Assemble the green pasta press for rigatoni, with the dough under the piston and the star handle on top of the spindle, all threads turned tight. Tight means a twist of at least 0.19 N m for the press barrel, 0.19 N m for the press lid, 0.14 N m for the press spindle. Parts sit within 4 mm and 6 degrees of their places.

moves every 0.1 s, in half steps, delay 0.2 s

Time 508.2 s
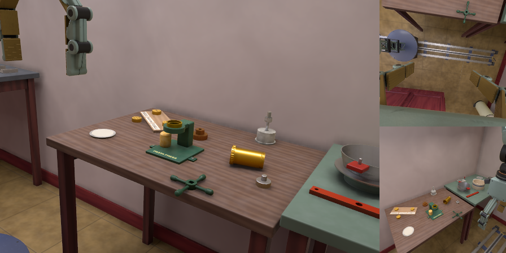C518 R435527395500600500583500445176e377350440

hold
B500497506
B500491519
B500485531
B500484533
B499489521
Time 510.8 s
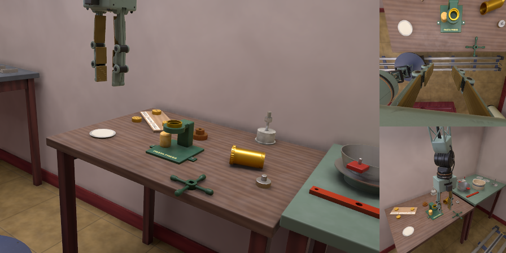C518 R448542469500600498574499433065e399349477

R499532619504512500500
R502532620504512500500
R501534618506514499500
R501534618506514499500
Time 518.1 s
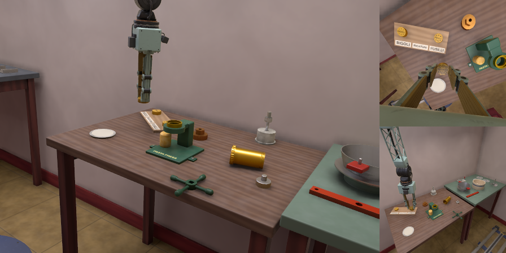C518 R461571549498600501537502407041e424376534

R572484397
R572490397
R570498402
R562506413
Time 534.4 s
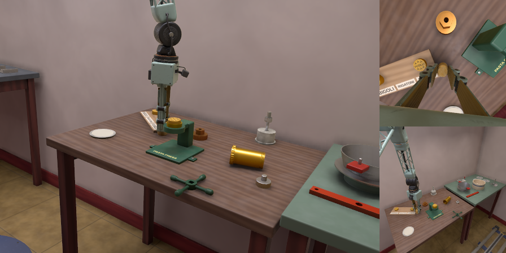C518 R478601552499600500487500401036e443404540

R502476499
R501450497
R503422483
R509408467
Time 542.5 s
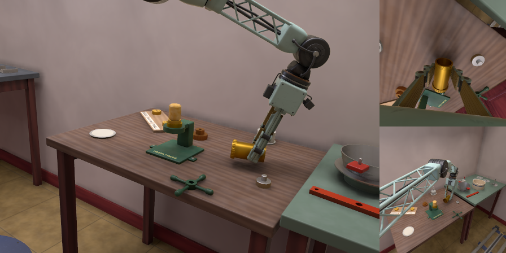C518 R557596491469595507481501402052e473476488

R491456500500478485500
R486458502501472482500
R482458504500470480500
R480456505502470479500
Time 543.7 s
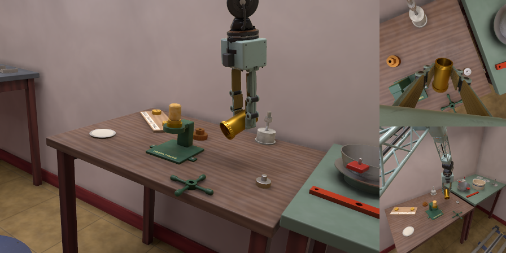C518 R545571493516598507547499412052e450402489

R478476505513476490500
R478478505511476491500
R478478505513476490500
R476478506516476491500
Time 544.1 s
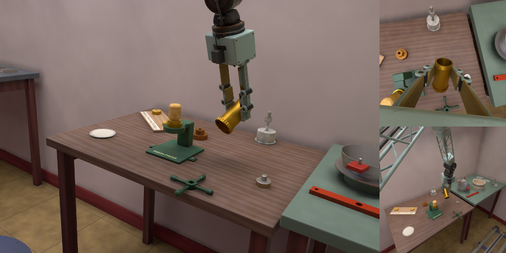C518 R539566494524595519564499423052e444393483

R476476506516474491500
R479476507516474491500
R473474508519472489500
R465470509526464488500
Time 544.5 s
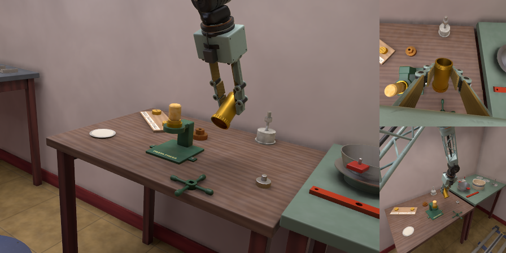C518 R534561496528591532577499436052e441389477

R457462513531456486500
R449462514538450487500
R443460515542446490500
R442460513543444494500
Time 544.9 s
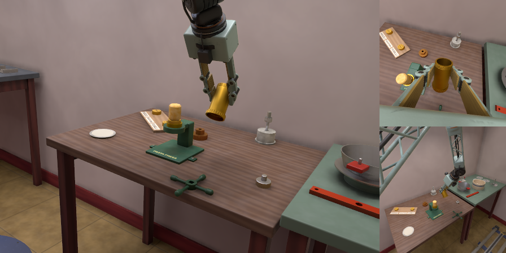C518 R526555498525581553591499458052e439389466

R439462516545442497500
R439466515547444501500
R436470514545446506500
R430474514542448510500
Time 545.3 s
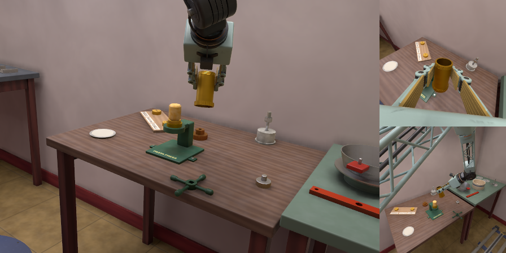C518 R512547501501561579600500498052e444400454

R430482514538454511500
R443500510526470510500
R462520508513486505500
R480526505505496502500
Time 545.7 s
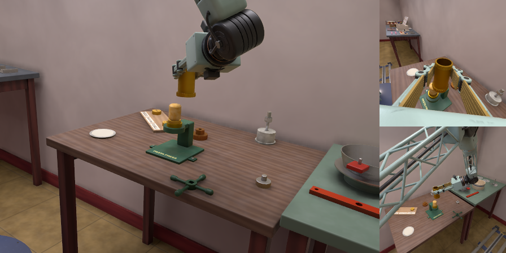C518 R497541504467537587593500536052e453419451

R494526501
R499514498
hold
R500498500
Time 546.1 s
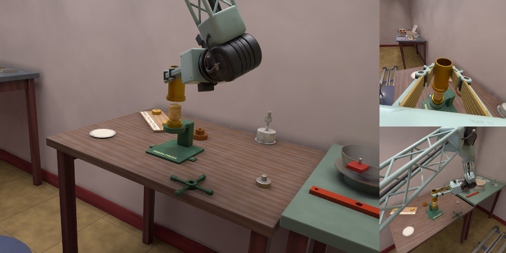C518 R492547505461530587591500541052e456427451

hold
hold
R500510500
R500526500
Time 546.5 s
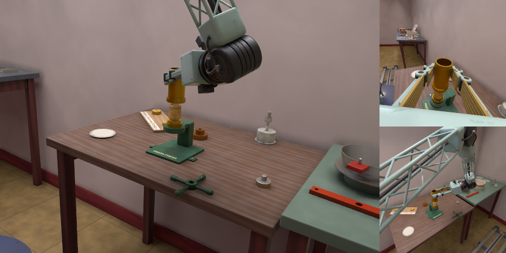C518 R492547505461531587591500541052e457427451

R500536500
R499540498
R499542498
R500544500
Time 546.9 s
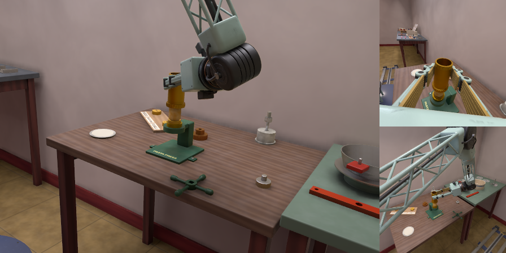C518 R492553505460530587591500542052e458432451

R500538500
R500528500
R500520500
R500514500
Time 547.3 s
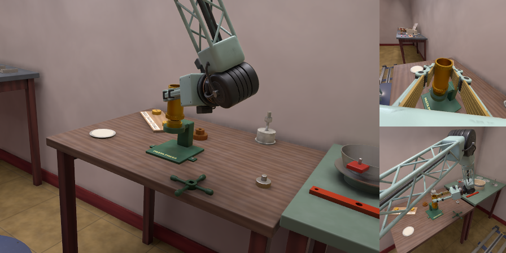C518 R492562505460530587591500542052e461440450

R500510500
R500508500
R502504499
hold
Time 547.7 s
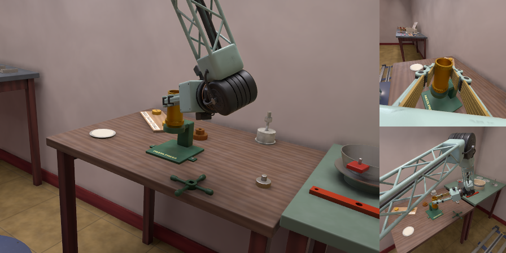C518 R492566505461530587591500541052e461442450

hold
R500502500
R500502500499500498527
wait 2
R500500500500500500500
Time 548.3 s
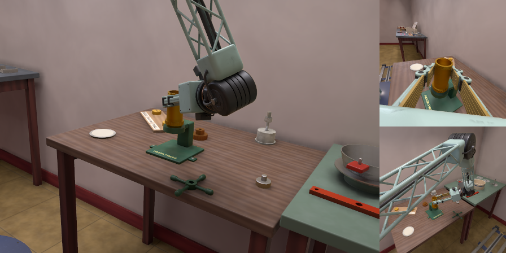C518 R492566505461531587591500541053e461442450

hold
hold
R500500500497500499500
R501498502487500495500
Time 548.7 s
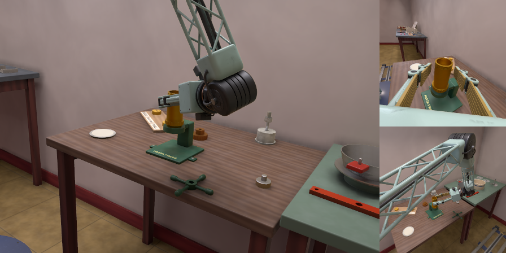C518 R492566505461531587591500541080e461442450

R499496503475500489500
R497492503461500482500
R498492501453498479500
R498488501450494477500
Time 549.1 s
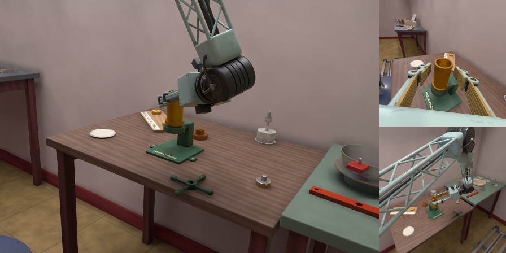C518 R492566505462539584591500541080e460435452

R500490500447486476500
R498490501447462471500
R499490503449436466500
R502490504452424462500
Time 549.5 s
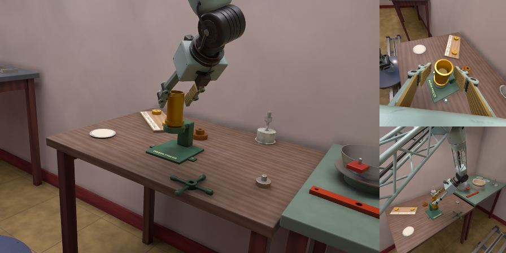C518 R491564505469574560588499547080e451408465

R501488502457422458500
R501488502463422453500
R502490504471424450500
R502490504480438456500
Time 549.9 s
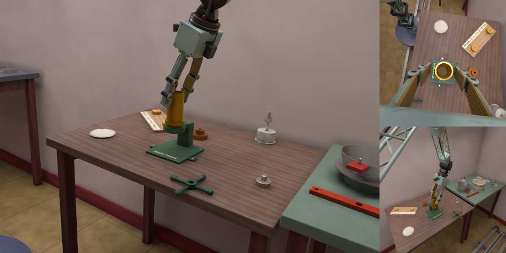C518 R491562506474595518550498586080e443390489

R500490504488456468464
R501496502494476483500
hold
hold
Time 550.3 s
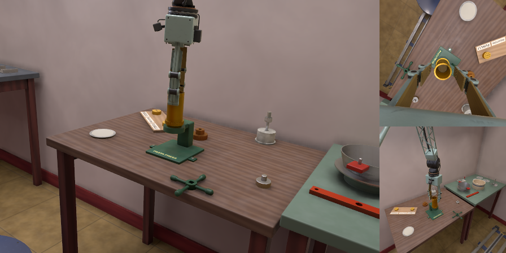C518 R491560507499600501511499599080e431376501

hold
hold
R500500500500504500500
R500500500500524500500
